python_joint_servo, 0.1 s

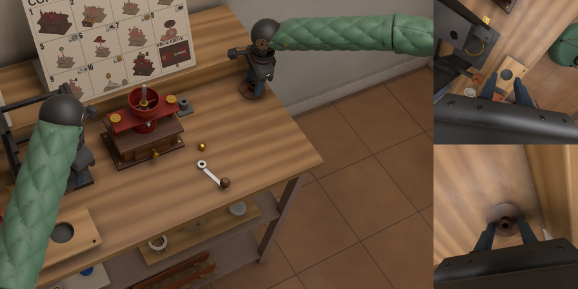R joints 110 14 -129 76 -60 64 141, 917 -26 806, -1 0 -100, 100 -5 -1, 48. L joints 113 79 -101 108 97 -99 -33, 657 564 982, 0 0 -100, -88 -47 0, 36. Torso joints 513. Camera -17 624 2065, 49 -30 -82, -36 -93 12
right.servo_j([1.917, 0.249, -2.252, 1.325, -1.054, 1.124, 2.459])
right.gripper.move(0.048)
left.servo_j([1.974, 1.382, -1.764, 1.889, 1.695, -1.733, -0.576])
left.gripper.move(0.036)
torso.move(0.513)

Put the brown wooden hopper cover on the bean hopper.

right.servo_j([1.917, 0.253, -2.250, 1.328, -1.057, 1.117, 2.459])
right.gripper.move(0.018)
